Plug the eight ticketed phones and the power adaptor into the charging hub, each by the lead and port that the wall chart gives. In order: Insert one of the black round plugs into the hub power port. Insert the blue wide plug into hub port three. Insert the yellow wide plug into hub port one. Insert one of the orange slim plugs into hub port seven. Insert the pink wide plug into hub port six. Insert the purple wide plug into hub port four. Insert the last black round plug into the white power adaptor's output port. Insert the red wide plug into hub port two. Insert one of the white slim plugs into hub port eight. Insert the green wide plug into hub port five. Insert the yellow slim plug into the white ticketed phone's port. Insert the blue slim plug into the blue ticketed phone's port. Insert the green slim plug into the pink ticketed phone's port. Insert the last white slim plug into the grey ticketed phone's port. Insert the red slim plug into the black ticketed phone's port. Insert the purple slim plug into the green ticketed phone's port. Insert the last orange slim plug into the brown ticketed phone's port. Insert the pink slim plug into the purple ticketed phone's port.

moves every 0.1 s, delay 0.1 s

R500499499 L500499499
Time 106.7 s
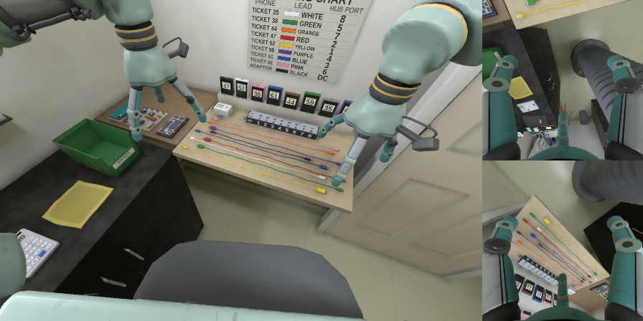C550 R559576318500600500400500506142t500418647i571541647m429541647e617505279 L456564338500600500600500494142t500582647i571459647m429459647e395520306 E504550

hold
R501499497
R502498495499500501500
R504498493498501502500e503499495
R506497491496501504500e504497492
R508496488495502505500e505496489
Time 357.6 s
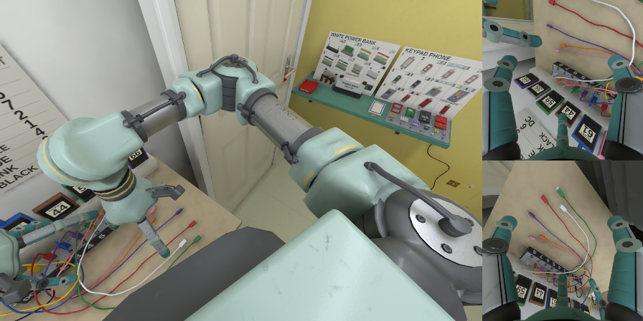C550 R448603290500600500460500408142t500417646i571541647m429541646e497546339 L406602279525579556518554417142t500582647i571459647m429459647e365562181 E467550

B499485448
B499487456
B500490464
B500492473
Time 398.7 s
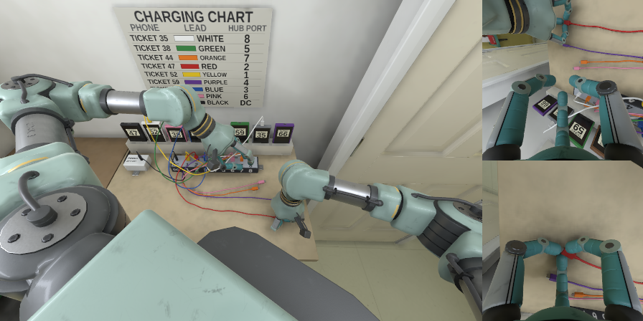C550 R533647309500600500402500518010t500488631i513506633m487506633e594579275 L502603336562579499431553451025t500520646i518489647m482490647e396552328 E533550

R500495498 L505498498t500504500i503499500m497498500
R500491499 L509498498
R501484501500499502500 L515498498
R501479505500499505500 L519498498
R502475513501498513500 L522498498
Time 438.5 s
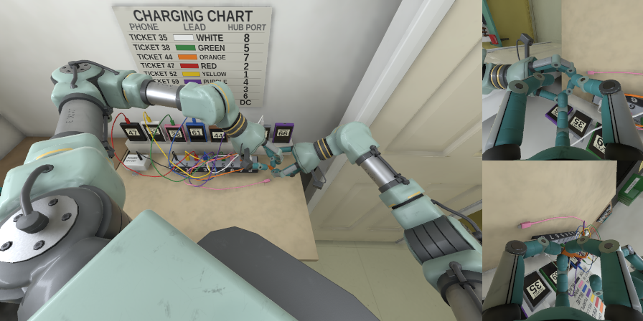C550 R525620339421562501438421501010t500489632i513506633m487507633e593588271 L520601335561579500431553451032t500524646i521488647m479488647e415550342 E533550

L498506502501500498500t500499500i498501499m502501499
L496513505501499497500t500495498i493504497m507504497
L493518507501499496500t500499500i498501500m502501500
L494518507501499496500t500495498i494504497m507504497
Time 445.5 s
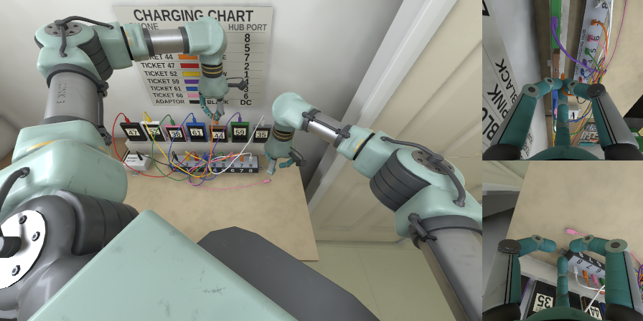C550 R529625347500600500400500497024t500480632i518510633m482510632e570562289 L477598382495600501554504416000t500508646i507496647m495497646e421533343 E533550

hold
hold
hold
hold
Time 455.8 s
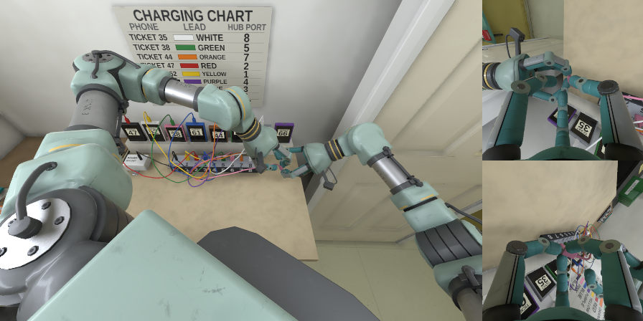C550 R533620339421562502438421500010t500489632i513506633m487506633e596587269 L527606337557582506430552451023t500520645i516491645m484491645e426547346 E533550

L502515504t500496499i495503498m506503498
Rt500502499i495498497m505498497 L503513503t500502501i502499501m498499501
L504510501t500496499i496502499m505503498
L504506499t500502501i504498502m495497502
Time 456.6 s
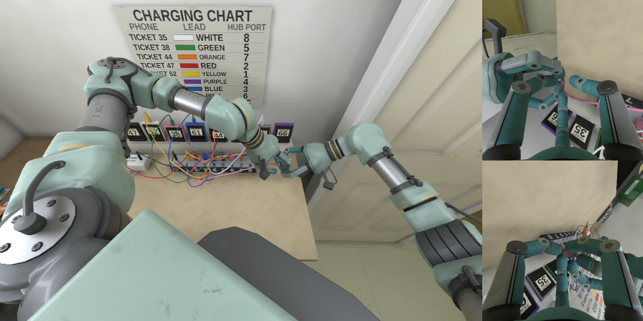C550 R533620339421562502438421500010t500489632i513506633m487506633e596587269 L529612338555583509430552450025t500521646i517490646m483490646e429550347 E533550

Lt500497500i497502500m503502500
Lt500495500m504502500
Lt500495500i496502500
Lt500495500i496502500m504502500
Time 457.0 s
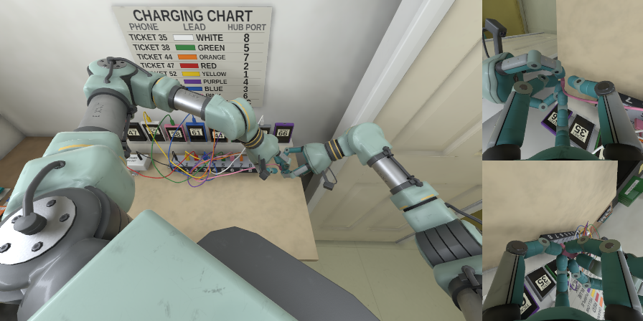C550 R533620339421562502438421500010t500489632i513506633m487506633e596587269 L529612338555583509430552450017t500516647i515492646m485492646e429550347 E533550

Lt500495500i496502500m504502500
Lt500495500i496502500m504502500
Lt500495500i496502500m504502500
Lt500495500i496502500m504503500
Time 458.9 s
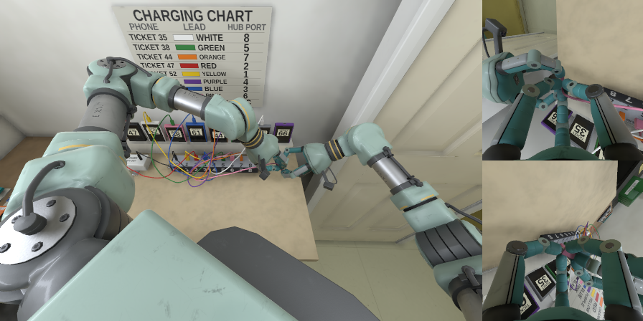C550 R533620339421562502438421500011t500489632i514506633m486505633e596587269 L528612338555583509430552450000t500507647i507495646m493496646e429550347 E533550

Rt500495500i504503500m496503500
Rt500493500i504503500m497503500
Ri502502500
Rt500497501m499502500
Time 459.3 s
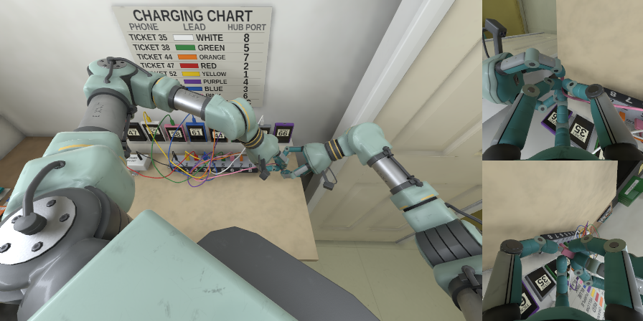C550 R533620339421562502438421500022t500482632i518509633m483509633e596587269 L529612338555583509430552450000t500507647i507495646m493496646e429550347 E533550

hold
R501499498m500501500
R504497498
R507494498 L500497499
R514493498 L501493501499497501500
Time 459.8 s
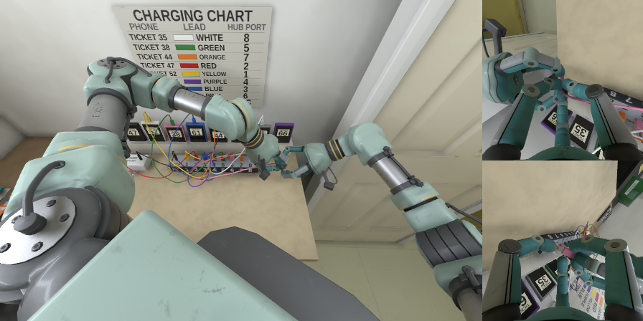C550 R534619339421562502438421500023t500481633i517509633m483510633e597587269 L529612338555583509430552450000t500507647i507495646m493496646e429550347 E533550

R520494498 L503485504498492502500
R523497499 L506472510496484505500
R522497499 L508460515493476507500
R515496497500500498500 L510452518491471508500
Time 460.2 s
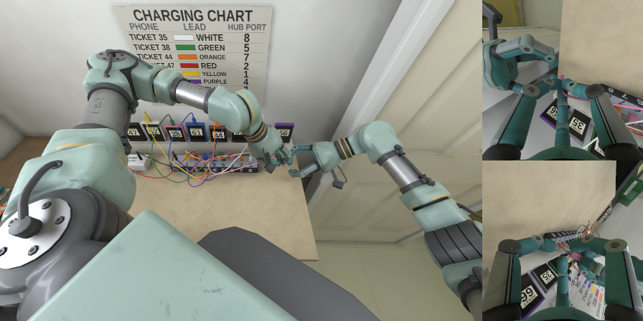C550 R541618339421562502438421500023t500481633i517509633m483510633e599585268 L530604342549586513437546437000t500507647i507495646m493496646e433543349 E533550

R507494493500500495500 L510449520491469509500e531449501
R502491487499500489500 L510450520491469509500e533447497
R500489481499500483500 L509452522491470509500t500490494i488508492m512507492
R501487478499500479500 L509460524491470508500t500490495i489507493m511507493
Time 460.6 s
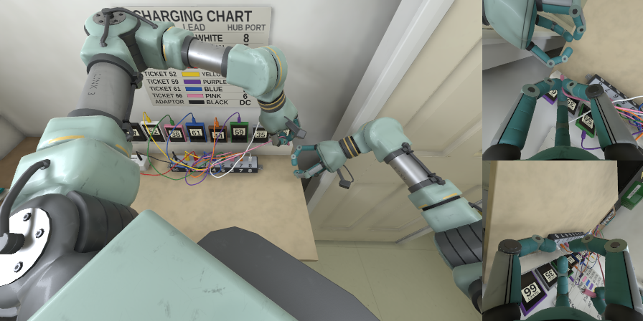C550 R543616336429570501430429501023t500481633i517509633m483510633e603581267 L532588350534592519461532413000t500507647i507495646m493495646e443526348 E533550

R501486477500500478500 L510468528491470508500
R502485478500500478500 L510480534491469509500
R502486478499500479500 L511489538491469509500
R502486478499500479500 L511496541491469509500
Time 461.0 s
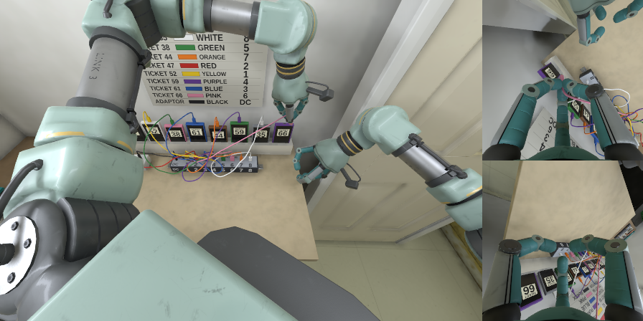C550 R544612329450586501414450501023t500481633i517509633m483510633e608571267 L535580362517597517494518402000t500507647i507495646m493495646e455515346 E533550

R501486477499499479500 L511498542492470508500
R500486477499499478500 L510500542492470508500
R500486477499499478500 L509503541492470508500
R500486477499500478500 L508514535492471508500
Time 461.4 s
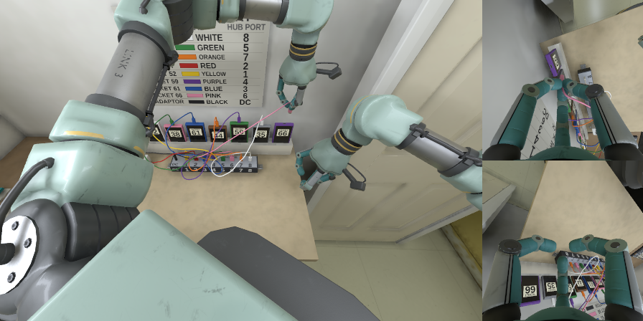C550 R545608321474597500404474501023t500481633i517509633m483510633e608557270 L538580377502600509528508404000t500507647i507496646m493495646e471515344 E533550

R501487478499500479500 L507527528493474507500e552537499
R501489481499500482500 L505534518495481505500e540541502
R501491485499500486500 L503532510497487503500e526539503
R500494491500500492500 L500521504499493502500e515525501
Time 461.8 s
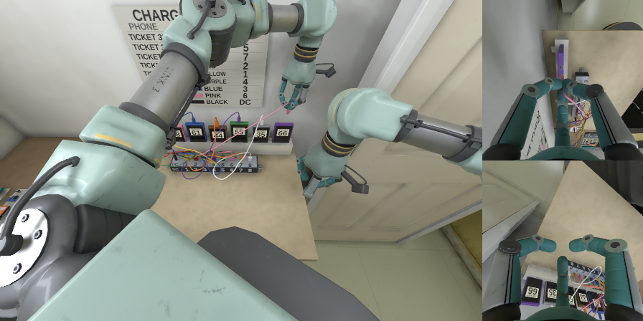C550 R546604315496600500400496502023t500481633i517509633m483510633e604544273 L540591385494600501552504415000t500507647i507496646m493495646e485527344 E533550

R500496495500500496500 Le510514500
hold
R500499498
hold
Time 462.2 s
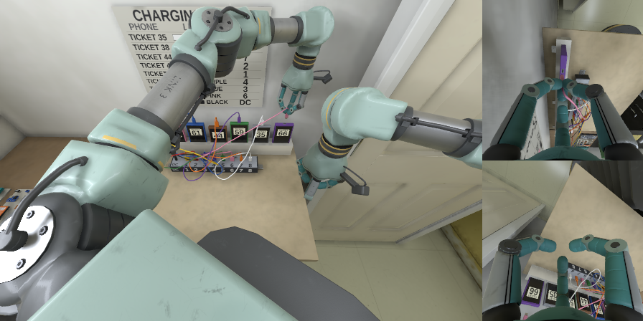C550 R546604314500600500400500502023t500481633i517509633m483510633e604542274 L540593385493600500554504416000t500507647i507496646m493495646e486529345 E533550

hold
hold
hold
R499499499
hold
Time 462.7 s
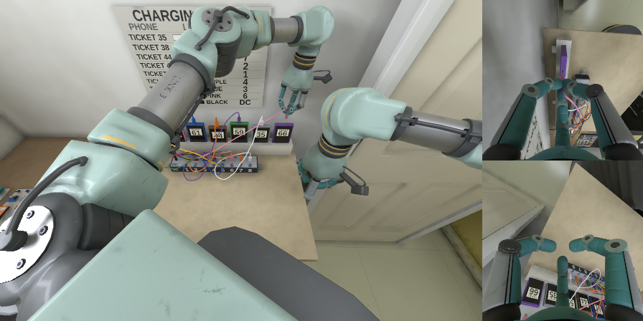C550 R546604314500600500400500502023t500481633i517509633m483510633e603542274 L540593385493600500554504416000t500507647i507495646m493495646e486529345 E533550

hold
hold
L499503498499499500500
L498507498498498500500
L498510498497498500500
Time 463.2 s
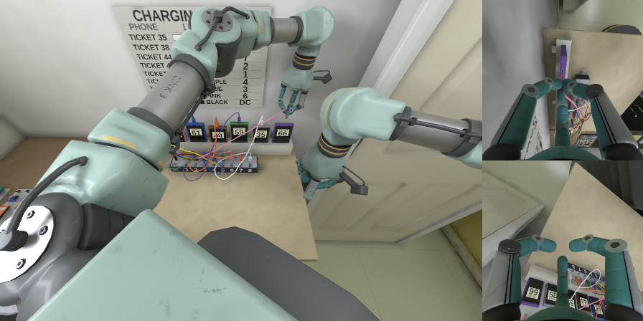C550 R546604314500600500400500502023t500481633i517509633m483510633e603542274 L540595385493600499555503416000t500507647i507495646m493495646e486530345 E533550

L498508498497498500500
L498507498
L498506498499499500500e505515501
L499505498
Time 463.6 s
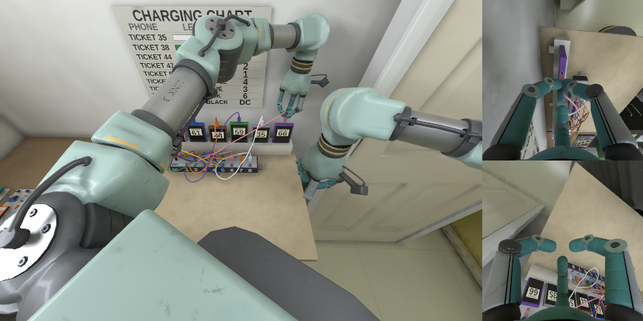C550 R546604314500600500400500502023t500481633i517509633m483510633e603542274 L539598385493600496556501417000t500507647i507495646m493495646e486533345 E533550

L499505498
L499504498
L500505497
L500506497t500489494i487508492m513508492
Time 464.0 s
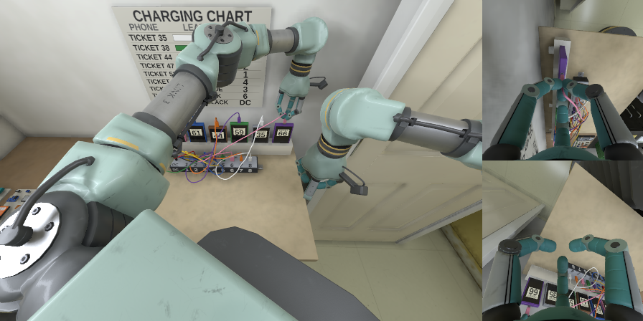C550 R546604314500600500400500502023t500481633i517509633m483510633e603543274 L539599386493600496556501417000t500507647i507495646m493495646e486535346 E533550

L500507498t500488493i485509490m515509490
L500508498t500487492i484510489m516510489
L500509498
hold
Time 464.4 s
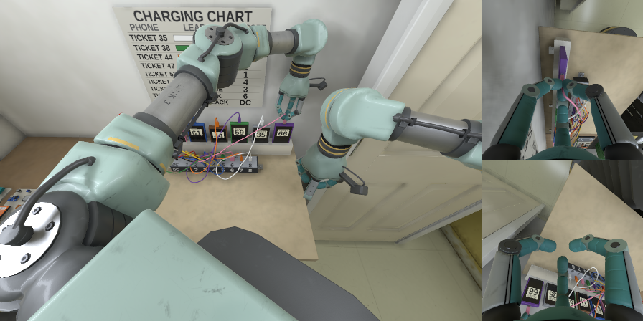C550 R546604314500600500400500502023t500481633i517509633m483510633e604543274 L540600386493600497557501418000t500507646i507496646m493496646e487536346 E533550

hold
hold
hold
Rt500496500i503502500m497502500 L499503497t500487493i484509490
Rt500487501i510507500m489506500 L499501498t500493495i490506493m510506493
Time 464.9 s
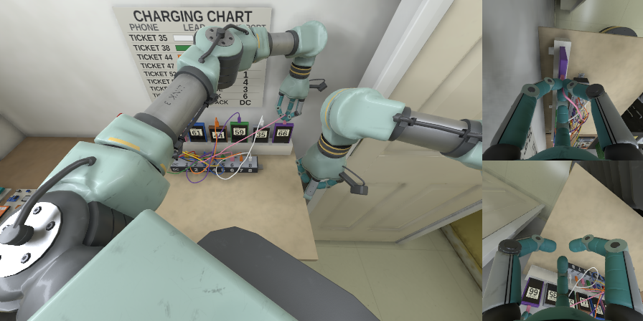C550 R546604314500600500400500502023t500481633i517509633m483510633e603543274 L540601386493600496557501418000t500507646i507496646m493496646e487536346 E533550

Rt500485505i517511510m483510510 L499500498t500505499i502499498m498499498
Rt500480513i518511514m482511514 L499499498t500512500i510494500m490494500
L499493497t500513501i511493501m489493501
R500498498i507503505m494504505 L499483496t500511501i510494502m490494502
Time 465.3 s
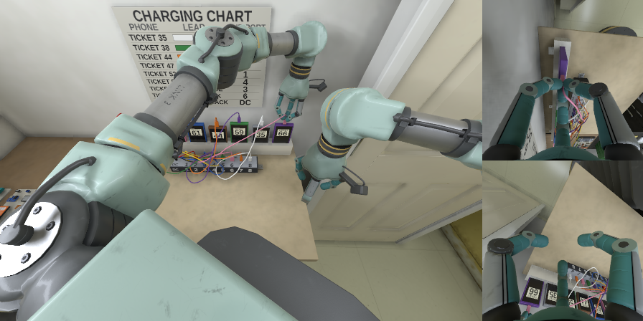C550 R546604314500600500400500502064t500461642i535521644m465520644e603543274 L539601385493600496556501417011t500515646i512493645m489493645e486536346 E533550

Rt500497502 L499467489501500500500t500504500i504497501m495497501
Rt500499500 L499457482m499499501
L499464483t500499500
Rt500499500 L499480489
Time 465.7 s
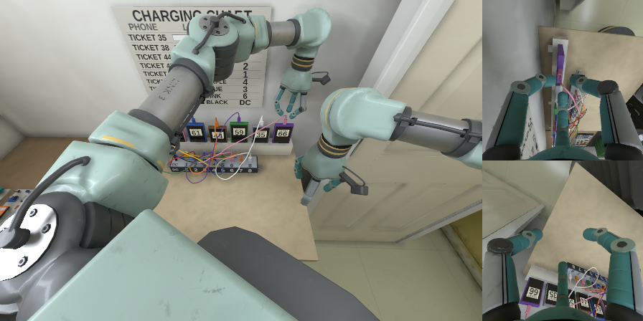C550 R546604314500600500400500502073t500456646i539522646m462523646e603542274 L539591382493600497556501417026t500521646i518489646m482489647e483528345 E533550

L499495495500500500500i500501500m500501500
L500499498
hold
L500498496t500504500i504498500m496498499
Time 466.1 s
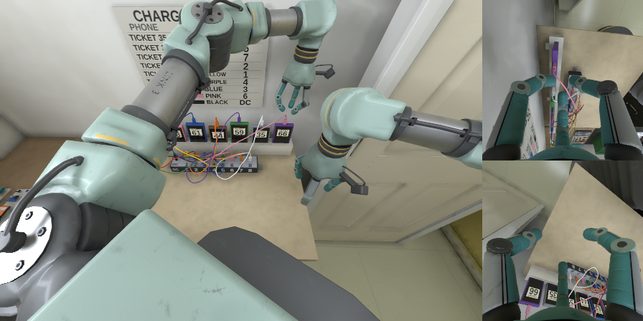C550 R546604314500600500400500502073t500455646i539522646m462523646e603543274 L539588381493600497556501417025t500521646i518490646m482490647e483527345 E533550

L499493484t500513500i511493500m489493499
L499487470t500521500i518489500m482489500
L499480453t500520500i518490500m482490500
L499477442i512493500m488493500
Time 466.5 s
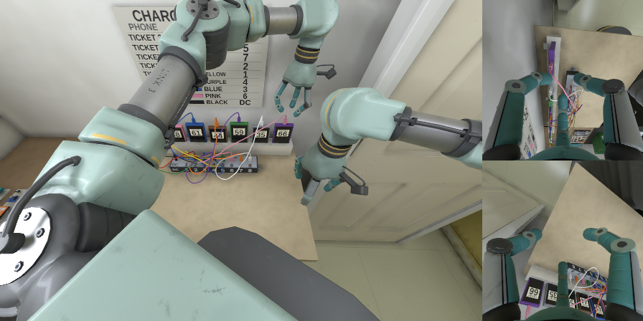C550 R546604314500600500400500502073t500455646i539522646m462523646e603542274 L539586375493600497556502417055t500536647i530483647m470483647e478523345 E533550

L499474435
L499474436499499500500
L499478444
L500483457
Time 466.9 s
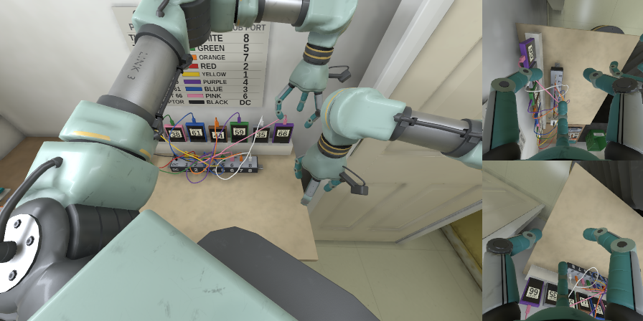C550 R546604314500600500400500502073t500455646i539522646m462523646e603543274 L539577354494600498557502418073t500545647i538478646m461478646e473512342 E533550

L500490474
hold
hold
hold
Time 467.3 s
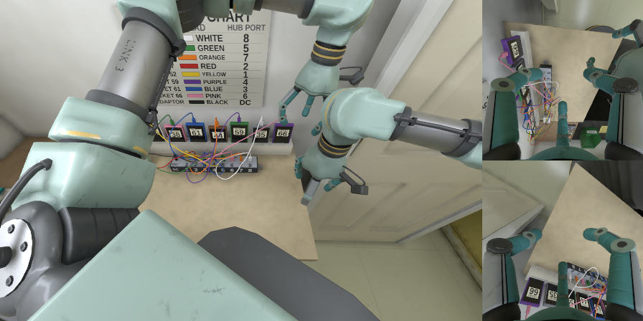C550 R546604314500600500400500502073t500455646i539522646m462523646e603543274 L539574346493600497557501418073t500545647i538478646m461478646e473509341 E533550

hold
hold
hold
hold
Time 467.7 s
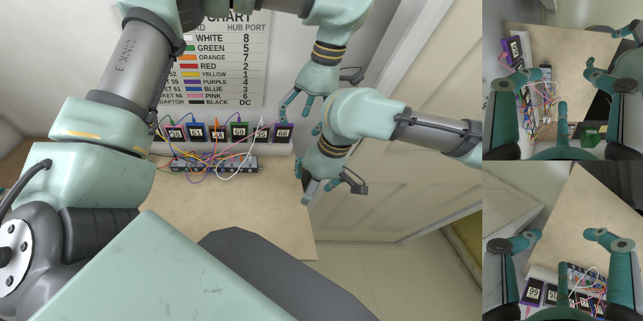C550 R546604314500600500400500502073t500455646i539522646m462523646e603543274 L539574346493600497557501418073t500545647i538478646m461478646e473509341 E533550

hold
hold
hold
hold
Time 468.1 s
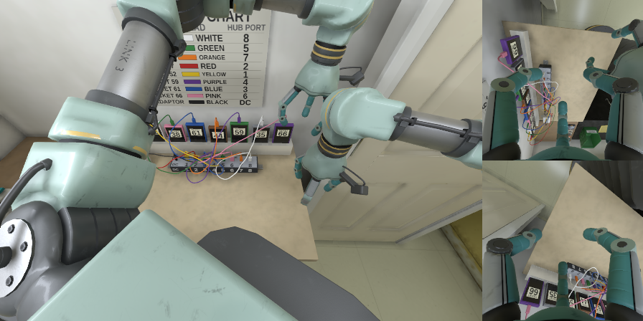C550 R546604314500600500400500502073t500455646i539522646m462523646e603543274 L539574346493600497557501418073t500545647i538478646m461478646e473509341 E533550

hold
hold
hold
hold
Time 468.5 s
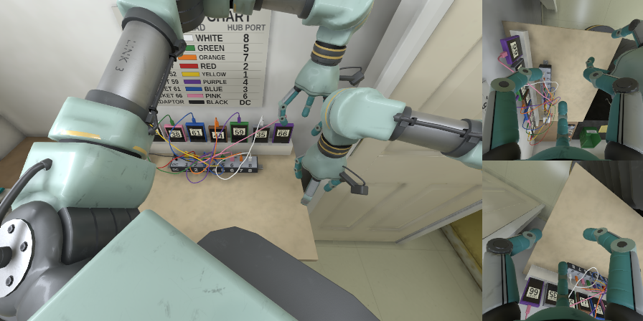C550 R546604314500600500400500502073t500455646i539522646m462523646e603543274 L539574346493600497557501418073t500545647i538478646m461478646e473509341 E533550

done
